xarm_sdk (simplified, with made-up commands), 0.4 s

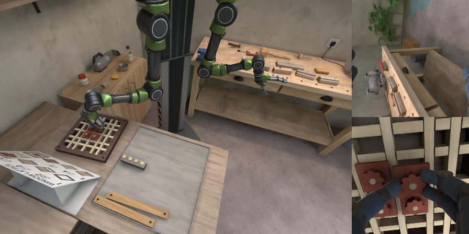R 76 -628 72, 3 4 -100, 67 74 5, 23, tips 0 -20 145, 12 20 146, -12 21 146. L 402 520 188, 66 62 -42, -30 -28 -91, 126, tips 0 75 145, 12 -74 147, -12 -74 147. Base. Camera 835 -545 882, -56 35 -75, 49 87 4
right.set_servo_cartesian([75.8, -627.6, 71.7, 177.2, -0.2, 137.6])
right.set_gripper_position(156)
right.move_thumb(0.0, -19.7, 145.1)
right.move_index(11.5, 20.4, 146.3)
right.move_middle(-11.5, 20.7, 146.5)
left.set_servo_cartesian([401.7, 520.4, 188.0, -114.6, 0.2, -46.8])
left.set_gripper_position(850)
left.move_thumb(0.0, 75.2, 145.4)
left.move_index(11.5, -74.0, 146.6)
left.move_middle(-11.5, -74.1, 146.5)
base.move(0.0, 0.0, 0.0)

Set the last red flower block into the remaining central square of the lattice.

right.set_servo_cartesian([74.7, -625.2, 69.5, 177.2, -0.2, 137.6])
right.set_gripper_position(59)
right.move_thumb(0.0, -4.9, 139.3)
right.move_index(11.5, 8.7, 142.5)
right.move_middle(-11.5, 8.0, 142.6)
left.move_index(11.5, -74.1, 146.5)
base.move(-0.1, -0.1, 0.0)
